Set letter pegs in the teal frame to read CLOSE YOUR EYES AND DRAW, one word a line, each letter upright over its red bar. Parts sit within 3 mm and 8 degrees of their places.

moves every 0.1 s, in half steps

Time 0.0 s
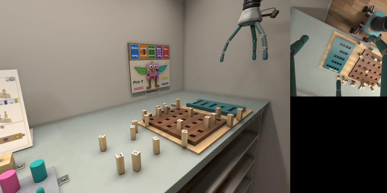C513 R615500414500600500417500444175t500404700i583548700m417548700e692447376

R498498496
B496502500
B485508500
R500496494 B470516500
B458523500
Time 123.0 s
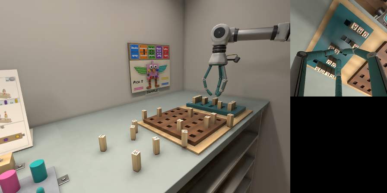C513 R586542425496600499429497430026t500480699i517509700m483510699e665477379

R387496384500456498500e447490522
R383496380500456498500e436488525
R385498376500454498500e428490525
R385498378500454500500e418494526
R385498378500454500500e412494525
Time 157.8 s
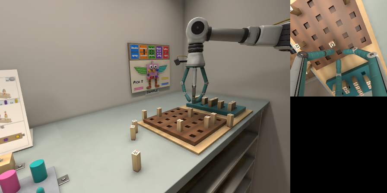C513 R551542400499600500534500594026t500481700i516510699m483510700e639481388

R345496433502548500500
R345498433500550500500
R345498433500550500500
R345498433500550500500
R345498433500548500500
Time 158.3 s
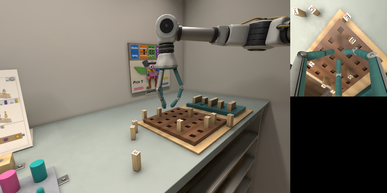C513 R520542387500600500563500577026t500481700i516510699m483510700e608479388

R347502435502548500500
R347510435502548500500
R363514442502542502500
R390514452500534502500
R429510467500522502500
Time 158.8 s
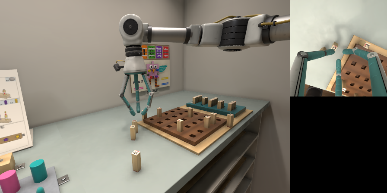C513 R490544375501600500584499554026t500481700i516510699m483510700e579479378

R462504481500512502500
hold
hold
hold
hold
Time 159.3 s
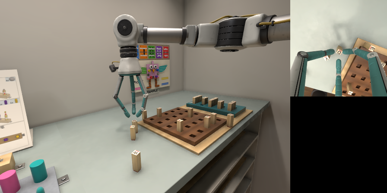C513 R486545373500600500587500549026t500481700i516510699m483510700e575480376

R500530498
R500558496
R500566496
R500550498t500503500i498499500m503498500
Rt500505500i496497500m505497500
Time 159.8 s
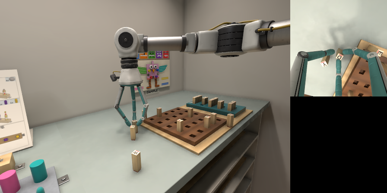C513 R486554373500600500587500550023t500482700i516509699m485509700e575484376

Rt500505500
Rt500504500i496497500m503498500
Rt500503499i496498499m505497498
Ri496498498
R500496496t500501500i497499500m502500500
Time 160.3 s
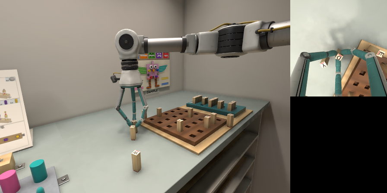C513 R486555373500600500587500550014t500488699i513506699m488506699e575485376

R500478496t500503500i495498499m505499499
R502452498500502500500t500504499i494498498m506498498
R508416501500508500500
R525392508500520500500t500502499i495498498
R558396522500544500500i494498498
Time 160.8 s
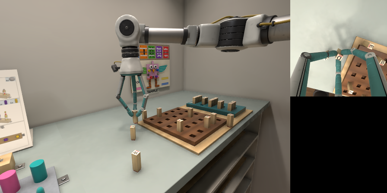C513 R487545374500600500589500546013t500489699i513506699m488506699e576480377

R593416537500570500500
R622450549500592500500
R637476556500606498500
R643490556500610498500
R643496556500612498500
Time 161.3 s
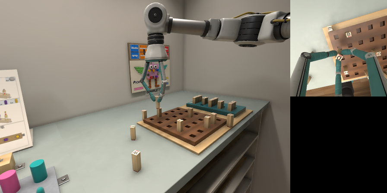C513 R512534385499600500598501480013t500489699i513506699m488506699e598475385

R643496556500612498500e640498524
R643498558500612498500e640500516
R643498558500612498500
R643498556500612498500
R643498556500612500500
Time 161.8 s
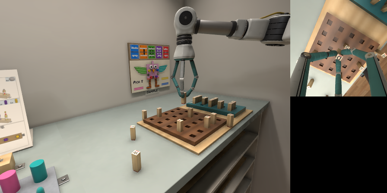C513 R542534397500600500556500417013t500489699i513506699m488506699e626476388

R643496556500612500500
R643498558500612500500
R643498558498612498500
R643498558498612498500
R643500556500612498500
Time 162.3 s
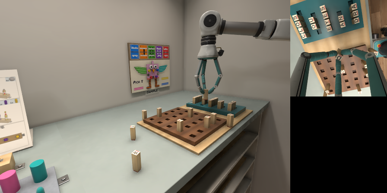C513 R571534409500600500480500402013t500489699i513506699m488506699e652478384

R643506556500612498500
R636512554502608498500e597510457
R614514546500590498500e581506460
R585510534502566498500
R549506518500540498500
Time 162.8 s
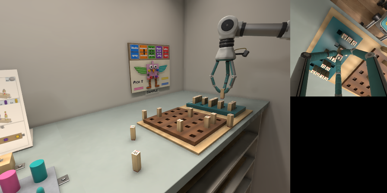C513 R595537419500600500426500433013t500489699i513506699m488506699e670479376

hold
hold
hold
hold
R498512496
R498526496502498502500
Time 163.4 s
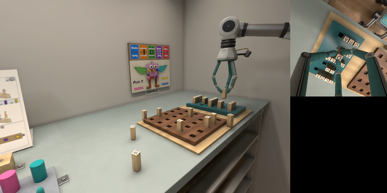C513 R596538419501600500422500438013t500489699i513506699m488506699e672479375

R498542496
R498544498
R500540498500500500500
R498532498
R500526496
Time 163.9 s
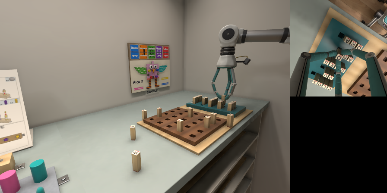C513 R596546419500600500422500437013t500489699i513506699m488506699e673482375

R500520496
R500522496
R500524496
hold
R498508498
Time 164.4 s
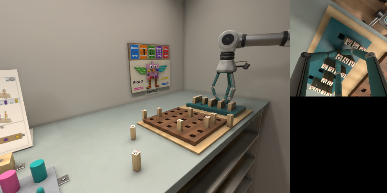C513 R596551419500600500422500437013t500489699i513506699m488506699e673483375

hold
hold
hold
R500498496i496499499m505499499
Rt500501500i498500500m502500500
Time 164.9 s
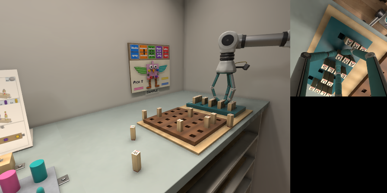C513 R596552419500600500422500437014t500489699i513506699m488506699e673484375

Rt500499500i501500500m499500500
Rt500498500i501501500m499500500
Rt500497500i502501500m498501500
Rt500497500i502501500m498502500
R500498498t500496500i503502500m497502500
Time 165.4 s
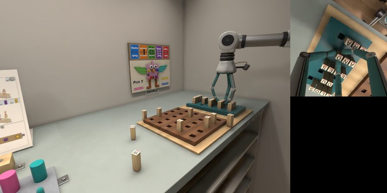C513 R596552419500600500422500437019t500486699i515508700m485507700e673484375

Rt500496500i501501500
R500494498i501501500m499501500
R500474496t500498501i500501500
R495454492500498500500
R483440481500492500500t500499500
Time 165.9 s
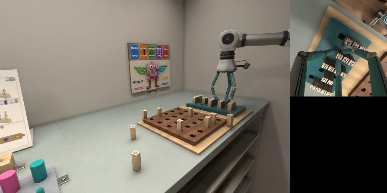C513 R596549419500600500422500437025t500481700i517509700m483509700e673483375

R461444465500482500500
R431460437500466500500
R405478415500452500500e452490526
R388490398500444500500e440492531
R382496390500440500500e428492533
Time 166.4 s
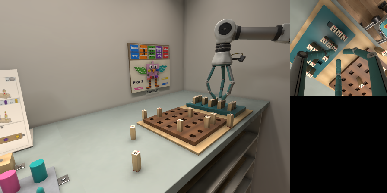C513 R585542410500600500436500423025t500481699i517510700m483509700e666481379

R379498389500438500500e418492534
R379498387500438500500e404498535
R379498387500438500500e398498534
R379498387498438500500e390500530
R379498387498438500500e382496525
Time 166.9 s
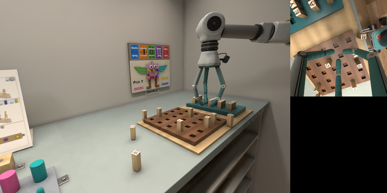C513 R558542386500600501478501402025t500481699i517510700m483509700e646479386

R379496387498438500500
R379498387500438502500
R377498389500438502500
R377498389500438502500
R377498389500438500500
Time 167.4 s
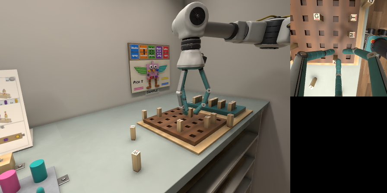C513 R533542364500600500522500402025t500481699i517510700m483509700e617478389

R379498387500438500500
R379498387500438500500
R379498387500436502500e363494460
R379502389500438502500
R381508388500438502500
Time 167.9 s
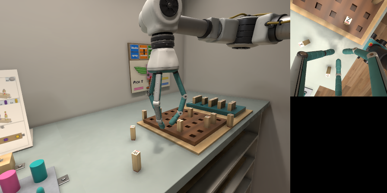C513 R509542342501600500561500421025t500481699i517510700m483509700e587477382

R388512394500442502500
R407514411500452502500
R431512435500464502500
R461508461
hold
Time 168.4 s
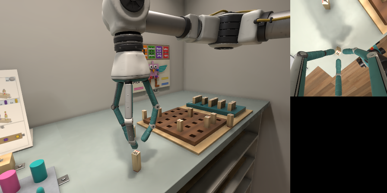C513 R491545325500600501583500444025t500481699i517510700m483509700e567478371

hold
R500498498500498500500
hold
hold
R500504498
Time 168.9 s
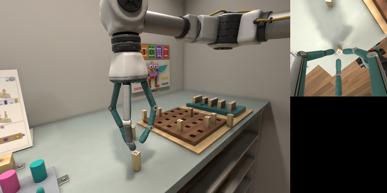C513 R490545325500600500584500446025t500481699i517510700m483509700e566478370

R500530498
R500558498
R500564498
R500550496t500502500i497499500m504498500
R500526496t500504500i495497500m505497500
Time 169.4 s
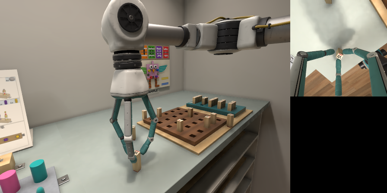C513 R490554325500600500584500446024t500481699i516509700m484509700e566483371

Rt500504500m505498500
Rt500504500i496498500
R500498498t500502499i496498498m505498498
Rt500502499i494497498m507497498
R500494498m507497497
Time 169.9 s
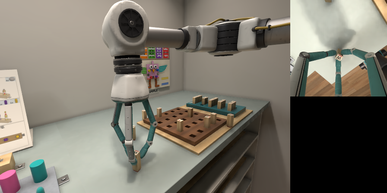C513 R490555325500600500584500446015t500486698i513506699m488506700e566484371

R500476498m506498498
R502452498
R508418503500504500500
R521396514500510500500
R551398536500524500500
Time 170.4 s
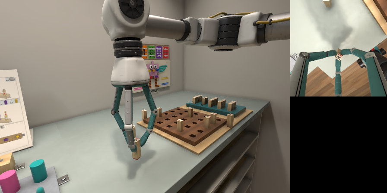C513 R491545326500600500583500444014t500487698i513506700m488505699e567478371

R581418558500538500500
R606450578500548500500
R619474587500554500500
R623490591500558498500
R625496593500558498500
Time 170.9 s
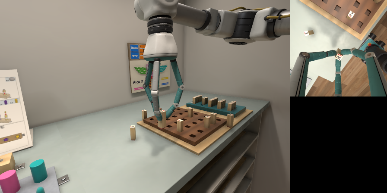C513 R511534341499600500562501421014t500487698i513506700m488505699e589474382

R625498593500558498500
R625498591500558498500
R625498591500558498500
R623498591500558498500
R623498591500558498500e654506501
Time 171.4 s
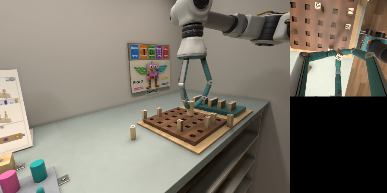C513 R537534360499600500525500403014t500487698i513506700m488505699e620475389

R625498591500558498500e654506491
R625498591500558498500e647504481
R625498591500558498500
R623498593502558498500
R623496593502560498500
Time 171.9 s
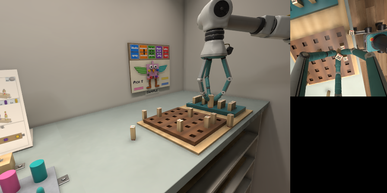C513 R562534379500600499484499401014t500487698i513506700m488505699e649477385

R623496593502558500500
R625496593500558500500
R625498593500558500500
R625502593500558498500
R623506591502558498500
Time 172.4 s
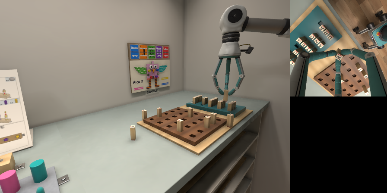C513 R587534399499600499446499416014t500487698i513506700m488505699e672480375

R619512587502556498500
R600512573502546498500
R576512553502536500500
R542506529
R519502513502510500500
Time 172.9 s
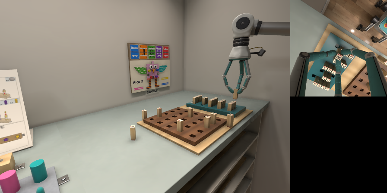C513 R607537413499600500423499436014t500487698i513506700m488505699e682482368

hold
hold
hold
R498512496500500498500
R496526498498498496500e498500502
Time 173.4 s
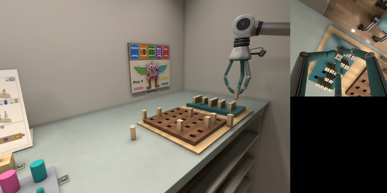C513 R607538413500600500422500437014t500487698i513506700m488505699e682482368

R496540498
R498544498
R500540496
R500534496
R500524498
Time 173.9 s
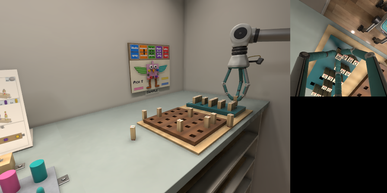C513 R607547414501600499423500437014t500487698i513506700m488505699e682483368

R498520498
R500522496
R500524496
R500518496
hold
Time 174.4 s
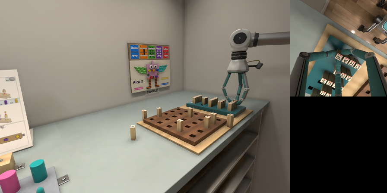C513 R607551414501600499423500437014t500487698i513506700m488505699e682484368

hold
hold
hold
R500498498i495499498m505499498
R500500498t500498500i499501499m501501499
Rt500495501i502503500m497504500
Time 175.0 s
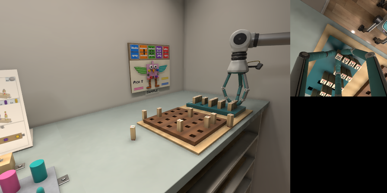C513 R607552414501600499423500437016t500486698i514506699m487506699e682484368

Rt500494501i503504500m495504500
Rt500496501m495504501
Rm497502500
Rm500501500
hold
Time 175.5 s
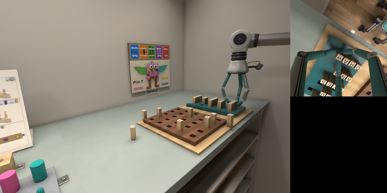C513 R607552414501600499423500437026t500481700i517510699m483510699e682484368

R498486496
R498466496
R496448494500498500500
R491440487500490500500
R478448470500474500500
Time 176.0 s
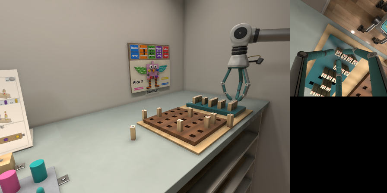C513 R607546413501600499423500436026t500481700i517510699m483510699e682483369

R458466441500450500500
R439484414500430500500
R424492397500414502500e477492516
R420496390500406502500
R417498388500402502500
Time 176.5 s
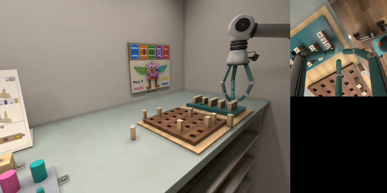C513 R593542396501600500467500406026t500481700i517510699m483510699e678481371

R417504386500402500500
R417510386498402500500
R424514395498412502500
R440514416498428502500
R460510443498450502500
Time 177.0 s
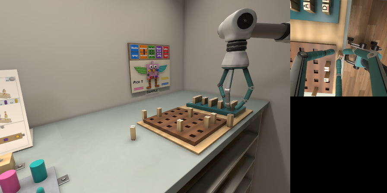C513 R578544376500600500528500404026t500481700i517510699m483510699e667482378

R480504467
hold
hold
hold
hold
R500520496
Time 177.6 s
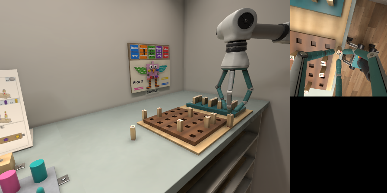C513 R577545373500600500535500406026t500481700i517510699m483510699e664482379

R500540496
R500548496e512512495
R500540496t500503500i498499500m502498500
Rt500505500i496498500m504497500
Rt500505500
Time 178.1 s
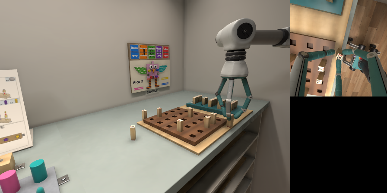C513 R577553373500600500535500406021t500483700i515509699m485509699e665484379

R498500498t500504500i496498500m504498500
Rt500502499i497498499m503498499
Rt500503498i496497498m505498498
R500494498t500502499m504498498
R500476498
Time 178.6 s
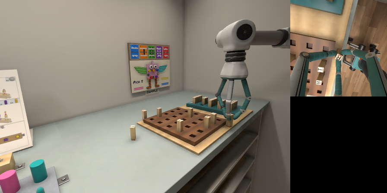C513 R577553373500600500535500406015t500487698i513507699m487507699e665484379

R500452500i496499499
R501420514502510500500
R505400536502522500500
R509406573500540500500
R514432605500558500500
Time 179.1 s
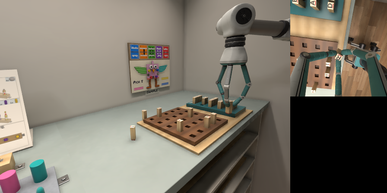C513 R577539378500600500526500403015t500487699i513507699m487507699e665480379

R517462627500570500500
R518482637500576500500
R519492641502576498500e496494502
R519496641502576498500
R517498643502576500500
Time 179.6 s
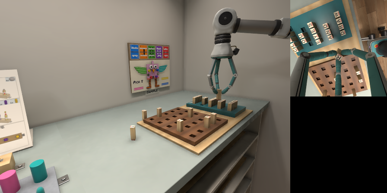C513 R581534403500600499481499402015t500487699i513507699m487507699e664478379

R519500641502578500500
R518506639502578500500
R518512633502574500500
R514514611504562500500
R512512583504546500500
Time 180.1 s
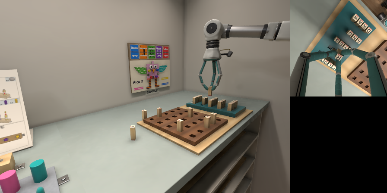C513 R585536434500600499430499428015t500487699i513507699m487507699e656478383

R508506548504528500500
hold
hold
hold
Rm504499499
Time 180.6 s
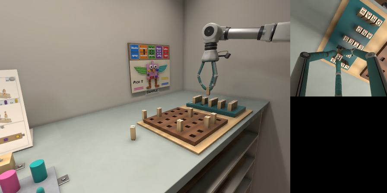C513 R586537440500600500422500437015t500487699i513507699m487507699e654478384

hold
R498506496500498498500
R496520496500496498500
R496536496
R496544496502496498500
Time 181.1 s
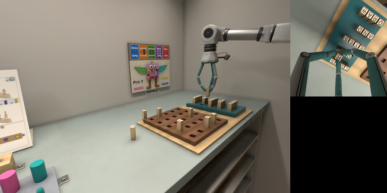C513 R585540440501600500423500436015t500487699i513507699m487507699e653479384

R498542496
R500536496i496499499
R500528496500500500500
R500522496
R500520496
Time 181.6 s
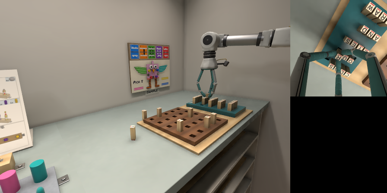C513 R585548440501600501424501436015t500487699i513507699m487507699e654482384

R500522496
R500520496
hold
hold
hold
